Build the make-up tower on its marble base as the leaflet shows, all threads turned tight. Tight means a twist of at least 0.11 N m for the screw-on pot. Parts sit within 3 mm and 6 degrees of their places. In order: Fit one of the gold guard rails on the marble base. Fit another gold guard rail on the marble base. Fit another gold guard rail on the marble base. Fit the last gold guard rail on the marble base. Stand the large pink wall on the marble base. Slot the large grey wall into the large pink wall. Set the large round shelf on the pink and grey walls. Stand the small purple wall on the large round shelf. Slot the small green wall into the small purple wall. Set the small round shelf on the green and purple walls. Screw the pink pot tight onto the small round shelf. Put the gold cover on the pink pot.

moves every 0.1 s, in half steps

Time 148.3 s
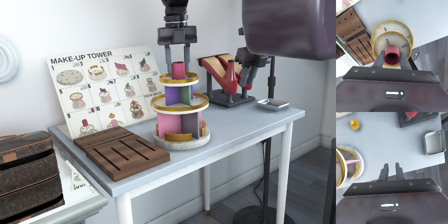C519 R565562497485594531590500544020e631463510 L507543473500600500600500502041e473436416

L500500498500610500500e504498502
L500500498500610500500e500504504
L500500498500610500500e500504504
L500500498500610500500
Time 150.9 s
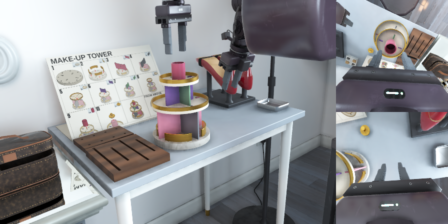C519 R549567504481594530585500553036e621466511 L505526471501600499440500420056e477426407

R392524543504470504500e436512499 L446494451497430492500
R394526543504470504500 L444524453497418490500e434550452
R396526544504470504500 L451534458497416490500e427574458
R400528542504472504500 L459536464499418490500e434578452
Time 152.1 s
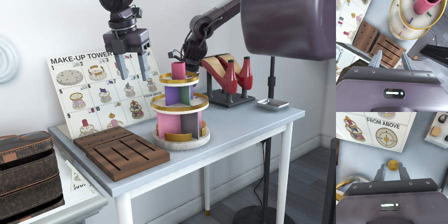C519 R506582522468592524560500580036e592477507 L476543449508597522593500464056e451463363

L454532468510420499500
L453534466510422501500
L451534466510426501500
L455532466508436503500
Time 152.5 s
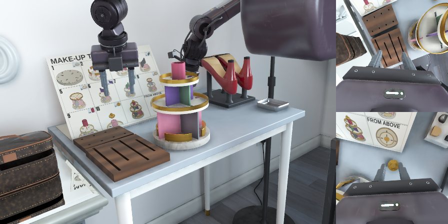C519 R506582522468592524560500580036e592477507 L465551442493595530598500522056e454475350

L460528469506448502500
L470522475504464502500
L479514482502478502500
L491506489500490502500
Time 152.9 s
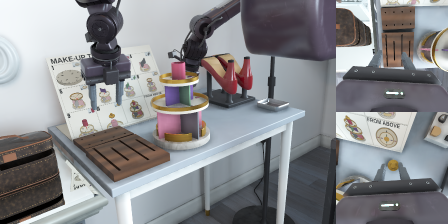C519 R506582522468592524560500580036e592477507 L458556437483594530587500550056e457479344

L498500496
hold
hold
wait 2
R504498500 L506498502
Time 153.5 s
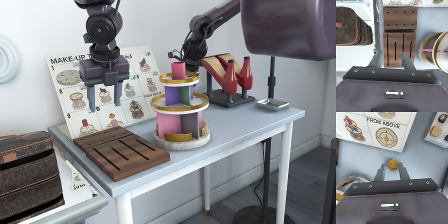C519 R506582522468592524560500580036e592477507 L457556436482594529586500551056e457480344

hold
R504498500 L504498500
hold
hold
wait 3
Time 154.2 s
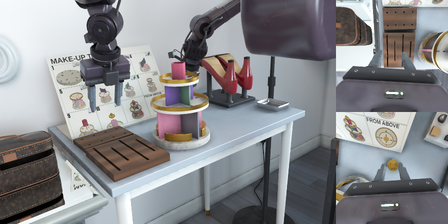C519 R506582523468592524560500580036e592477507 L457556437482594529586500551056e457479345

R504518500
R506536502
R504542500
R502536500
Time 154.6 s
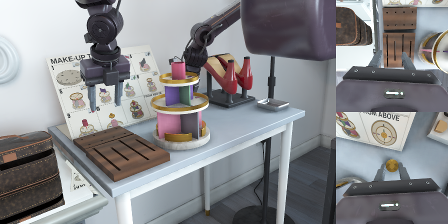C519 R507589523468592524560500580036e591481506 L457556437482594529586500551056e457479345

R502530498
R502520498
R504510498
hold
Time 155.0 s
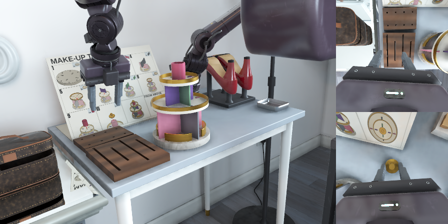C519 R507593523468592524560500580036e590485506 L457556437482594529586500551056e457479345

hold
R502498500500500500472
hold
hold
hold
